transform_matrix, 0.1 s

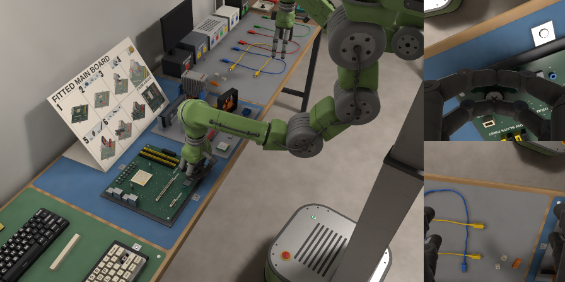R 479 -236 184, 0 0 -100, -34 94 0, 126, tips 18 -74 147, 18 74 147, -18 74 147, -18 -74 147. L 405 371 20, 0 0 -100, 21 98 0, 0, tips 18 8 130, 18 -5 131, -18 -6 131, -18 6 131. Base. Camera -146 958 930, 46 -56 -69, -78 -63 -2
right matrix: -0.939 -0.344 -0.002 0.479 -0.344 0.939 -0.003 -0.236 0.003 -0.002 -1.000 0.184; gripper: 0.126; thumb: 0.018 -0.074 0.147; index: 0.018 0.074 0.147; middle: -0.018 0.074 0.147; ring: -0.018 -0.074 0.147
left matrix: -0.978 0.211 0.003 0.405 0.211 0.978 0.002 0.371 -0.002 0.003 -1.000 0.020; gripper: 0.000; thumb: 0.018 0.008 0.130; index: 0.018 -0.005 0.131; middle: -0.018 -0.006 0.131; ring: -0.018 0.006 0.131
base: 0.000 0.000 0.000

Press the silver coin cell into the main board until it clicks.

right matrix: -0.939 -0.344 -0.002 0.479 -0.344 0.939 -0.002 -0.236 0.003 -0.001 -1.000 0.184
left matrix: -0.978 0.210 0.003 0.403 0.210 0.978 0.002 0.370 -0.002 0.003 -1.000 0.007; thumb: 0.018 0.005 0.129; index: 0.018 -0.001 0.129; middle: -0.018 -0.001 0.129; ring: -0.018 0.002 0.129
